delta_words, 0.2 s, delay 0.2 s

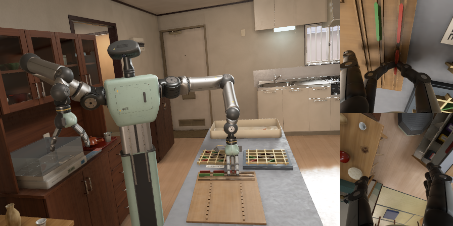R -473 330 1136, 0 100 0, 97 0 23, 126, tips 0 -75 145, 23 74 147, 0 74 147, -23 74 147. L 285 653 1426, -3 99 -10, 21 11 97, 0, tips 0 9 144, 23 -93 137, 0 -9 146, -23 -92 138. Base. Camera 687, -2 20 98, 99 11 0

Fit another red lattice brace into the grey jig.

R right 0 tipaway 0 L right 16 up 37 away 21 cw 4t500481490i500509505m500528483r500503502 B500500500
